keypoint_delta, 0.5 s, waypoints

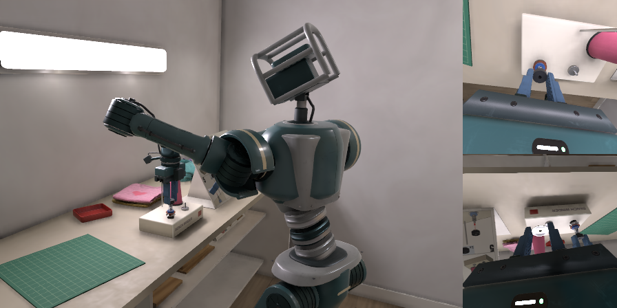R -51 420 1304, -52 85 9, -18 0 -98, 31. L -197 433 1220, 0 100 0, 49 1 87, 27. Base. Camera 553, 1 21 98, 100 -3 0

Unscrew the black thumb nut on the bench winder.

R500500500499500496501500505 L501499501470500499529500500 B500500500
